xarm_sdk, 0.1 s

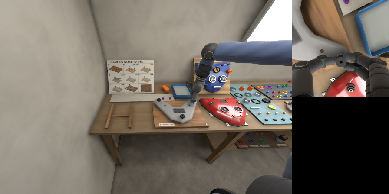R 671 -478 72, 0 0 -100, 81 -58 0, 18, tips 0 -22 158, 15 18 160, -15 19 160. Base. Camera 140 -22 598, 76 -13 -64, -17 -99 0
arm.set_servo_cartesian([671.1, -478.0, 71.6, -179.8, 0.1, 54.3])
arm.set_gripper_position(101)
arm.move_thumb(0.0, -22.1, 157.9)
arm.move_index(15.2, 17.7, 159.6)
arm.move_middle(-15.2, 19.3, 159.8)
base.move(0.0, 0.0, 0.0)

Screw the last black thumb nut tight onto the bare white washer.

arm.set_servo_cartesian([671.1, -478.9, 71.9, -179.8, 0.0, 55.3])
arm.set_gripper_position(20)
arm.move_thumb(0.0, -15.3, 154.6)
arm.move_index(15.2, 12.2, 157.2)
arm.move_middle(-15.2, 11.9, 156.6)
